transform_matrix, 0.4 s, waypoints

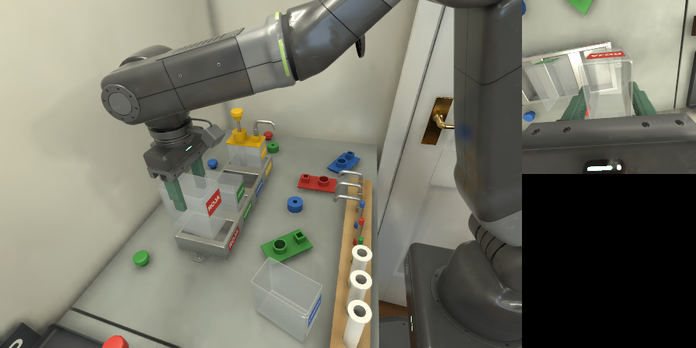R 620 51 176, 0 1 -100, 8 100 1, 58. Base. Camera 342 376 516, 29 -74 -61, -95 -32 -7
matrix: -0.997 0.077 -0.004 0.620 0.077 0.997 0.010 0.051 0.005 0.010 -1.000 0.176; gripper: 0.058
base: 0.000 0.000 0.000

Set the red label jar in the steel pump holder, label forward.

matrix: -1.000 0.001 -0.002 0.627 0.001 1.000 0.003 0.021 0.002 0.003 -1.000 0.152; gripper: 0.052
